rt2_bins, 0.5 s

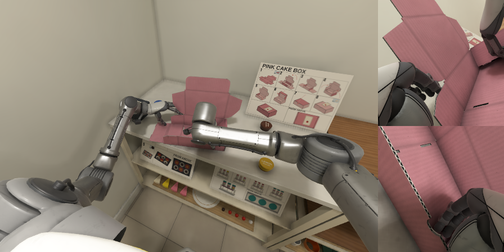R 590 130 890, -5 -42 -91, 85 45 -26, 41, tips 14 22 134, 25 79 135, 7 80 136, -12 74 131. L 652 378 906, 35 -39 -85, -62 59 -53, 94, tips 10 1 134, 25 -106 136, 7 -113 135, -12 -113 131. Base. Head 25 43. Camera 128 36 1435, 66 30 -69, 42 -91 0

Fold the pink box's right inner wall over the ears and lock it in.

0 130 121 128 148 138 123 157 128 128 128 128 128 128 128 128 128 128 128 128 128 128 128 128 128 128 14 128 128 128 127 130 129 128 128 128 128 128 128 128 128 128 128 128
